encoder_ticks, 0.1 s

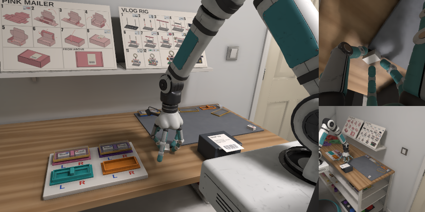R joints -16 30 116 0 33 126, 509 129 24, 0 0 -100, -34 -94 0, 39, tips 0 -27 146, 113 -36 129, 16 22 147, -16 22 147, -107 -35 135. Torso joints 701. Base. Camera -149 446 453, 87 -36 -34, -37 -93 4
1867,2393,3373,2048,2427,3480,39,0,-27,146,113,-36,129,16,22,147,-16,22,147,-107,-35,135,701,0,0,2048

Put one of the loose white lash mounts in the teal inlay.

1866,2398,3373,2048,2421,3480,38,0,-27,146,113,-36,130,15,22,147,-15,22,147,-110,-36,132,701,0,0,2048
